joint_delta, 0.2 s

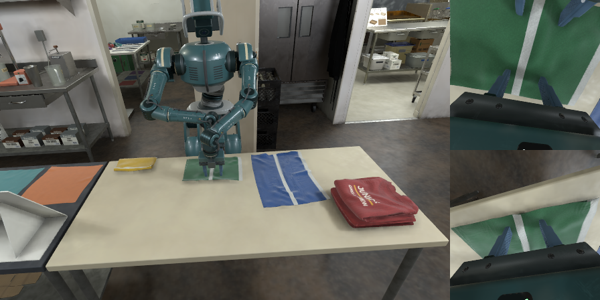R joints 63 11 -91 91 54 -83 83, 420 23 815, 16 0 -99, 1 100 0, 58. L joints 70 -2 -86 40 80 -84 -140, 534 18 815, -16 0 -99, 2 100 0, 59. Torso joints 423. Base. Camera 1466 78 1524, -85 0 -53, 3 100 -5

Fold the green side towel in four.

R497501498498498504499496 L497497499494499503497494 B500500500
